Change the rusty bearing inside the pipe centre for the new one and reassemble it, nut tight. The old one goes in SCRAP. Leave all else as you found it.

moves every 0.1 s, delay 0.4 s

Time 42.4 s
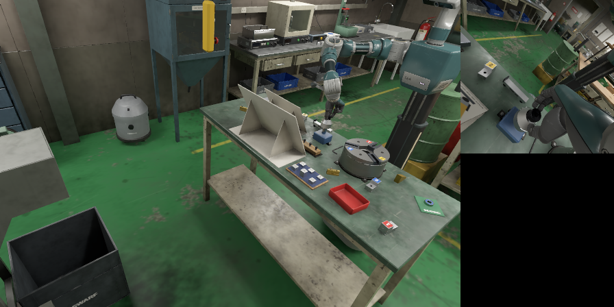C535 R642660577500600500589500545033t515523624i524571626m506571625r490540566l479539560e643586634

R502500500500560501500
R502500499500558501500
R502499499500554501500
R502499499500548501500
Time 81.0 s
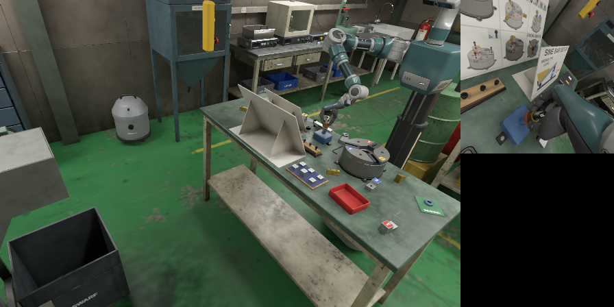C535 R641669577501600500418501557016t515530625i524560626m506561625r490540566l479539559e643578629

R501488500t501512497m500495498l500500498
R501485500r500500497l500500498
R501483499
R501483499r500501497l500501498
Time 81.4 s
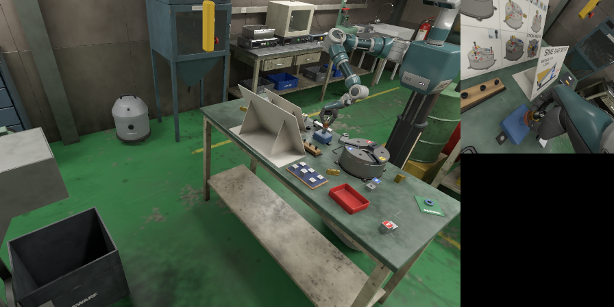C535 R641668577501600500418501557015t515530625i524559626m506561625r490540561l479539555e643577629

R501483499
R501483499
R501483500r500501499l500501499
R501486500
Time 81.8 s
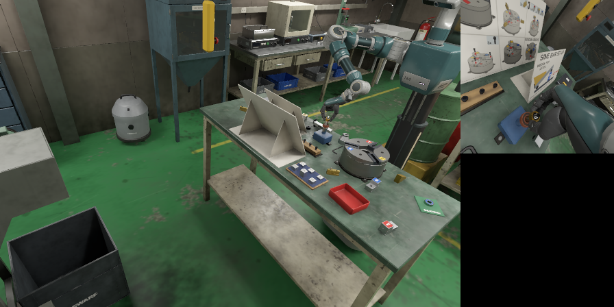C535 R641662577501600500418501557015t515530625i524559626m507560625r490540559l479540553e644574631

hold
R502498499r499501499l500501499
hold
hold
